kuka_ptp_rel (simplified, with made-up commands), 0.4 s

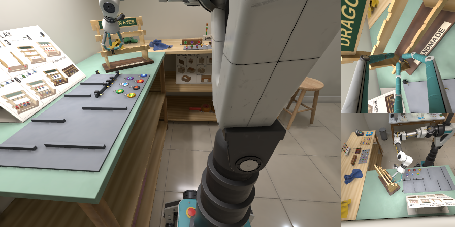R joints 69 88 -60 97 -130 75 70, 557 -677 950, 40 -56 -73, -39 61 -68, 26, tips 0 -20 200, 15 11 198, -17 11 198. Torso joints 300. Base. Camera 118 256 1143, 10 -81 -58, -99 -9 -5

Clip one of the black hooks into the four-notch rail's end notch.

PTP_REL {A1 0.61, A2 0.57, A3 0.73, A4 1.91, A5 0.40, A6 1.89, A7 0.28}
GRIP(29.2)
SET_index({index_x 3.1, index_y -0.6, index_z 1.7})
